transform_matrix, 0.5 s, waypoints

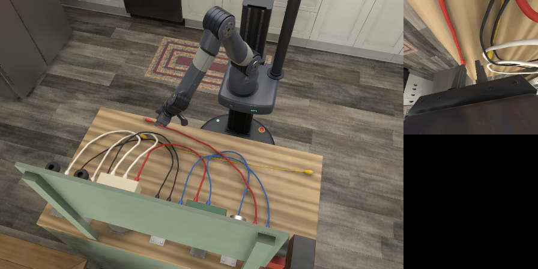R 404 -333 74, 0 -55 -84, 100 1 -1, 24. Base. Camera 1177 99 1288, -52 -15 -84, -26 97 -1
matrix: -0.009 1.000 -0.003 0.404 0.838 0.006 -0.546 -0.333 -0.546 -0.007 -0.838 0.074; gripper: 0.024
base: 0.000 0.000 0.000

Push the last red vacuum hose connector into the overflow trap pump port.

matrix: 0.119 0.988 -0.093 0.368 0.825 -0.151 -0.544 -0.397 -0.552 -0.012 -0.834 0.060
base: 0.000 0.001 0.000
